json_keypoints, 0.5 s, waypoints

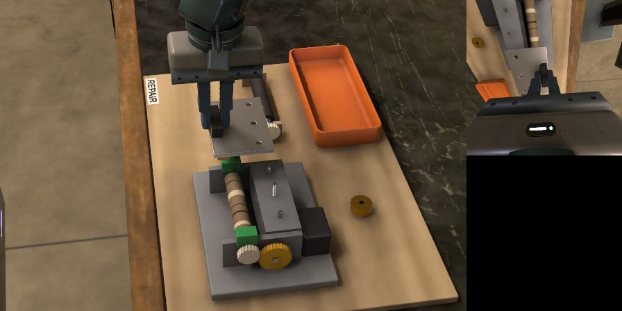R 473 115 150, -2 -1 -100, -100 8 2, 13. Base. Camera 326 -644 784, 16 72 -67, 97 -22 0
{"arm": {"points": [475.1, 115.3, 269.6, 489.2, 113.3, 149.3, 455.9, 115.9, 150.0]}, "base": [0.0, 0.0, 0.000]}

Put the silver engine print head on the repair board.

{"arm": {"points": [470.2, 240.0, 260.5, 472.8, 239.4, 140.1, 452.9, 240.9, 141.3]}}
